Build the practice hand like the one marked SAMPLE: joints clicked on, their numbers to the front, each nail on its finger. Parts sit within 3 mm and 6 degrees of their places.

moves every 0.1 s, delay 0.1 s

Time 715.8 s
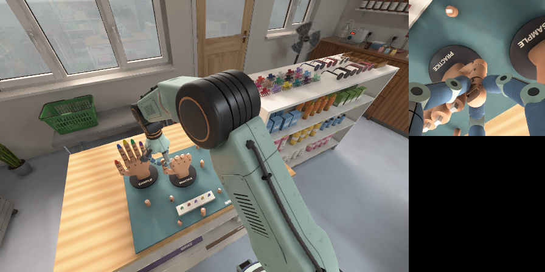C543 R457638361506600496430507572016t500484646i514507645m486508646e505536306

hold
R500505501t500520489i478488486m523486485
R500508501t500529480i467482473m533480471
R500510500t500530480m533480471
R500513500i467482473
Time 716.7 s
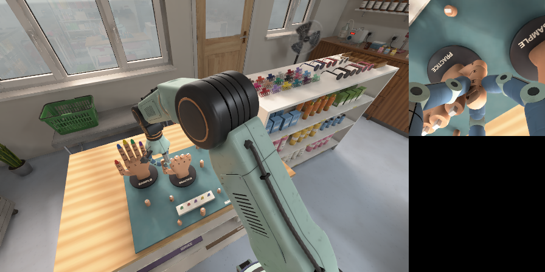C543 R457639361506600496430507572014t500484645i514506644m488507644e504536307

hold
R500508500
R500503500
R500501500
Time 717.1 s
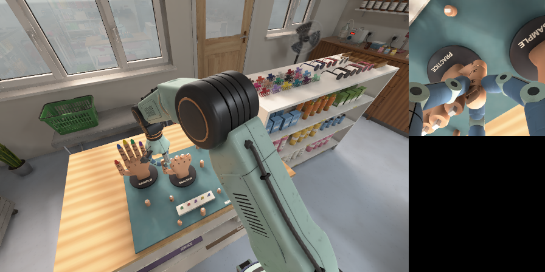C543 R457639361506600496430507572014t500484645i514506644m488507644e504536306

R500499500
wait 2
Rt500523487i473485480m527485480
R500499500t500508497i490494495m510494495
R501491500t500499500i501500500m499500500
R503482498500501500500t500497500i502501500m498501500
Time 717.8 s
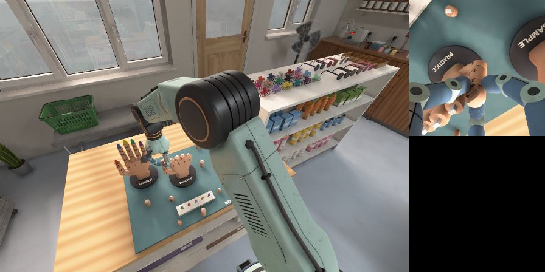C543 R457638360506600496430507571016t500483646i514507645m487507645e505536305

R509477491501506500500t500495499i503502499m497502499
R516482485501513500500t500490500i509506500m489506500
R520491481502523499500t500491501i509507501m490506501
R522499480502532499500t500494501
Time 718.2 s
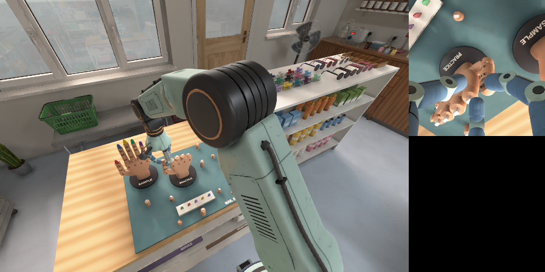C543 R462630356505600497441506581032t500475645i521511645m480511645e511528299

R521503480502538499500t500497501m497502501
R520504481502541499500
R520506482502542500500
R520507482502542500500
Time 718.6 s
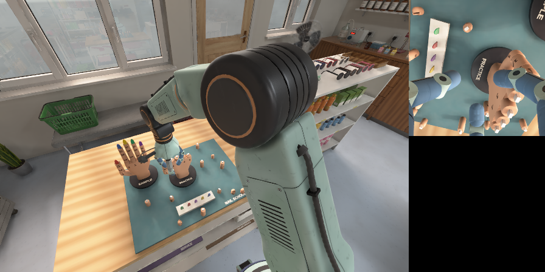C543 R471632347505600497495503600042t500471647i525514646m475514646e517522293

R520508482501542499500
R519509481501542499500
R519510482502542500500
R519511482502542500500
